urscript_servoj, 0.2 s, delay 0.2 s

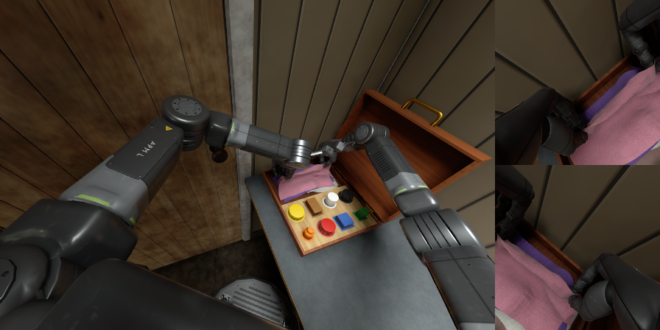R joints 61 15 -45 49 62 -68 -26, 630 -121 885, -12 -2 -99, 70 71 -10, 0, tips 14 34 123, 19 46 124, 4 45 124, -13 47 121, -28 49 109. L joints 88 10 -111 82 57 -73 113, 532 10 881, -5 -12 -99, -88 -46 10, 0, tips 15 -32 124, 21 -45 124, 6 -46 125, -13 -47 121, -28 -49 110. Torso joints 341. Base. Head 18 48. Camera 75 24 1431, 62 21 -75, 31 -95 -1
servoj([1.0727, 0.2609, -0.7919, 0.8551, 1.0848, -1.1853, -0.4520]) # right
rq_move(255) # right
set_thumb([0.014, 0.034, 0.123]) # right
set_index([0.019, 0.046, 0.124]) # right
set_middle([0.004, 0.045, 0.124]) # right
set_ring([-0.013, 0.047, 0.121]) # right
set_little([-0.028, 0.049, 0.109]) # right
servoj([1.5313, 0.1729, -1.9406, 1.4359, 0.9932, -1.2762, 1.9767]) # left
rq_move(255) # left
set_thumb([0.015, -0.032, 0.124]) # left
set_index([0.021, -0.045, 0.124]) # left
set_middle([0.006, -0.046, 0.125]) # left
set_ring([-0.013, -0.047, 0.121]) # left
set_little([-0.028, -0.049, 0.110]) # left
set_torso([0.341])
set_base([0.000, 0.000, 0.0000])
set_head([0.3158, 0.8390])

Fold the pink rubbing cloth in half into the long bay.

servoj([1.0600, 0.3097, -0.7709, 0.9619, 1.0981, -1.2217, -0.4184]) # right
set_thumb([0.017, 0.054, 0.116]) # right
set_index([0.019, 0.035, 0.120]) # right
set_middle([0.005, 0.041, 0.122]) # right
servoj([1.5624, 0.1663, -1.9286, 1.4768, 0.9938, -1.3334, 1.9978]) # left
set_thumb([0.017, -0.055, 0.116]) # left
set_index([0.019, -0.035, 0.119]) # left
set_middle([0.005, -0.040, 0.121]) # left
set_ring([-0.013, -0.048, 0.122]) # left
set_little([-0.028, -0.050, 0.110]) # left
set_base([0.000, 0.000, 0.0001])
